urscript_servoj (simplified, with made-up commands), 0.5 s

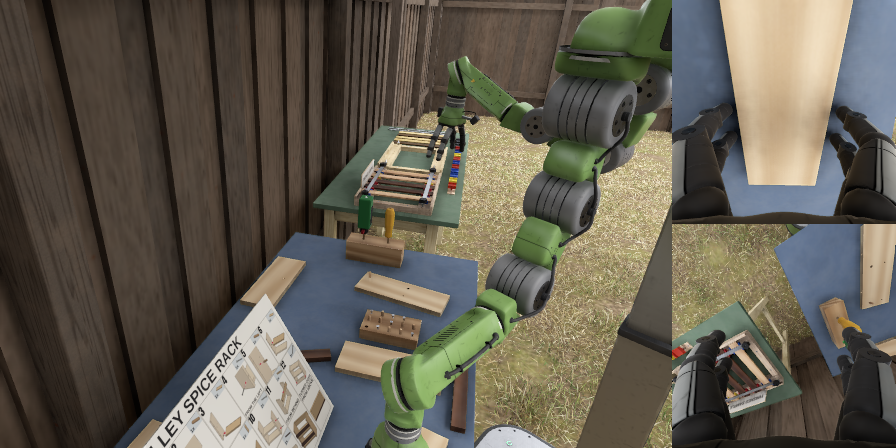R joints 5 17 73 27 120 149 23, 600 -240 365, 6 1 -100, -3 100 0, 126, tips 18 -74 147, 18 74 147, -18 74 147, -18 -74 147. L joints 85 5 15 66 148 103 76, 120 601 15, 0 0 -100, -97 -23 0, 116, tips 18 66 147, 18 -66 147, -18 -66 147, -18 66 147. Torso joints 835. Base. Camera -160 1064 790, 63 -65 -43, -71 -70 3
right: servoj([0.0886, 0.2884, 1.2702, 0.4715, 2.0938, 2.5961, 0.3983])
right: rq_move(0)
right: set_thumb([0.018, -0.074, 0.147])
right: set_index([0.018, 0.074, 0.147])
right: set_middle([-0.018, 0.074, 0.147])
right: set_ring([-0.018, -0.074, 0.147])
left: servoj([1.4770, 0.0814, 0.2569, 1.1542, 2.5813, 1.8048, 1.3337])
left: rq_move(20)
left: set_thumb([0.018, 0.066, 0.147])
left: set_index([0.018, -0.066, 0.147])
left: set_middle([-0.018, -0.066, 0.147])
left: set_ring([-0.018, 0.066, 0.147])
set_torso([0.835])
set_base([0.000, 0.000, 0.0000])

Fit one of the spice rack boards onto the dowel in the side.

left: servoj([1.4758, 0.0809, 0.2566, 1.1552, 2.5807, 1.8043, 1.3434])
left: rq_move(77)
left: set_thumb([0.018, 0.052, 0.147])
left: set_index([0.018, -0.050, 0.147])
left: set_middle([-0.018, -0.050, 0.147])
left: set_ring([-0.018, 0.050, 0.147])
set_base([0.000, 0.000, -0.0002])
